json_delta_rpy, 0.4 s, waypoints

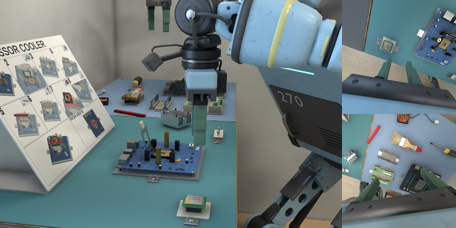R 334 -497 270, 0 0 -100, 0 -100 0, 110. L 576 196 126, -1 0 -100, -45 -89 0, 38. Base. Camera 912 748 348, -43 -86 -28, -89 45 1

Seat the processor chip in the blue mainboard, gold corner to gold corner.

{"right": {"position": {"x": 0.0, "y": 0.0, "z": 0.2}}, "left": {"position": {"x": 27.6, "y": 38.6, "z": -64.2}, "rotation": {"roll": 0.2, "pitch": -0.5, "yaw": -8.3}}, "base": {"forward": 0.1, "left": 0.2, "turn_left": 0.0}}
